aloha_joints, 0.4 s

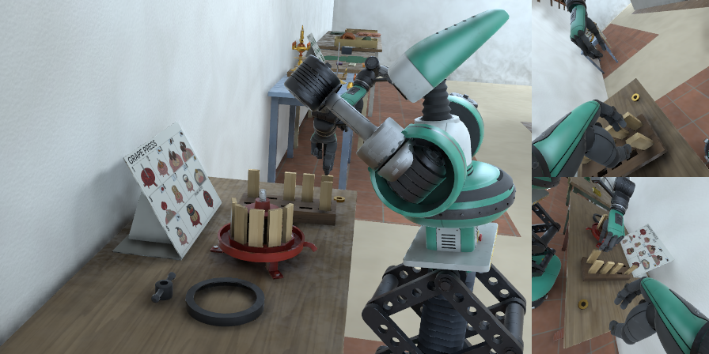R joints 120 94 -92 88 124 -94 -66, 403 -479 240, 2 2 -100, 42 91 2, 28, tips 15 25 125, 23 69 125, 6 68 125, -10 40 66, -21 39 60. L joints 134 2 -114 100 112 -29 18, 380 -200 171, 0 0 -100, -29 96 0, 30, tips 15 -25 124, 23 -69 125, 6 -70 125, -10 -40 67, -22 -39 60. Torso joints 214. Base. Camera -129 1407 697, 38 -87 -32, -91 -42 4
[2.347, 0.032, -1.998, 1.751, 1.962, -0.511, 0.315, 0.31, 0.015, -0.025, 0.124, 0.023, -0.069, 0.125, 0.006, -0.070, 0.125, -0.010, -0.040, 0.067, -0.022, -0.039, 0.060, 2.095, 1.646, -1.612, 1.528, 2.160, -1.632, -1.144, 0.29, 0.015, 0.025, 0.125, 0.023, 0.069, 0.125, 0.006, 0.068, 0.125, -0.010, 0.040, 0.066, -0.021, 0.039, 0.060, 0.214, 0.000, 0.000, 0.000]

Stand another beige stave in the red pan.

[2.343, 0.013, -2.021, 1.752, 1.930, -0.476, 0.346, 0.31, 0.015, -0.025, 0.124, 0.023, -0.069, 0.125, 0.006, -0.069, 0.125, -0.010, -0.041, 0.066, -0.021, -0.039, 0.060, 2.014, 1.485, -1.622, 1.101, 2.141, -1.811, -1.542, 0.29, 0.015, 0.026, 0.125, 0.023, 0.068, 0.125, 0.006, 0.068, 0.125, -0.010, 0.041, 0.066, -0.021, 0.039, 0.059, 0.214, 0.000, 0.000, 0.000]
